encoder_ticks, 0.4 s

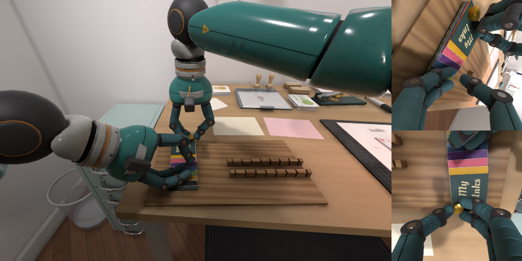R joints 71 12 -44 64 -133 98 140, 524 3 44, 0 0 -100, -3 100 0, 7, tips 0 -13 145, 12 12 146, -12 11 146. L joints 26 32 -34 115 -137 55 -5, 424 16 43, 38 -66 -65, 42 -50 76, 8, tips 0 13 145, 12 -12 147, -12 -12 147. Torso joints 461. Base. Head -1 35. Camera 195 -2 285, 82 -1 -57, -2 -100 0
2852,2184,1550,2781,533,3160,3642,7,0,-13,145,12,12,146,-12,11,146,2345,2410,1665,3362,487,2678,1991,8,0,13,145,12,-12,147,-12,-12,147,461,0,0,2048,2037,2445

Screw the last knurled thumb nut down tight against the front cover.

2829,2159,1600,2782,477,3184,3867,15,0,-17,145,12,17,146,-12,15,146,2343,2409,1663,3355,489,2672,1986,11,0,13,145,12,-18,148,-12,-13,146,462,0,0,2048,2036,2445
